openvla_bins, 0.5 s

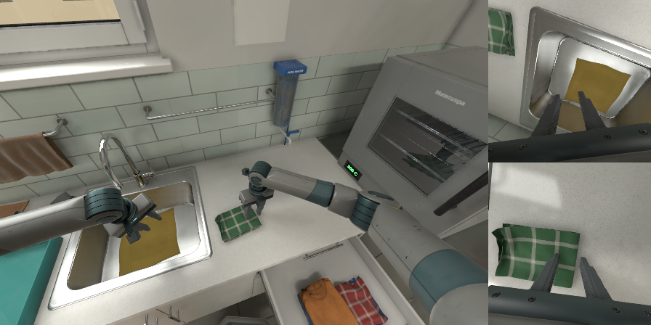R 39 226 827, -7 73 68, 91 -24 35, 46. L -333 217 686, 0 44 90, -68 66 -32, 39. Base. Head 3 45. Camera 1670, 0 -71 -71

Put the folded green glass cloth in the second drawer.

124 129 126 128 128 128 62 128 128 128 128 128 128 78 128 128 128 128 128
